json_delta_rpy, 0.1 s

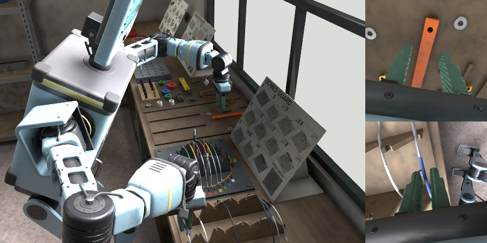R 386 -291 62, 1 0 -100, -95 -30 -1, 13. L 498 418 72, 0 0 -100, -30 95 0, 40. Base. Camera 464 -1029 868, -8 85 -52, 100 8 -4

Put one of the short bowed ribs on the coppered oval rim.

{"right": {"position": {"x": 0.6, "y": 0.3, "z": -0.5}, "grip": 0.00}}
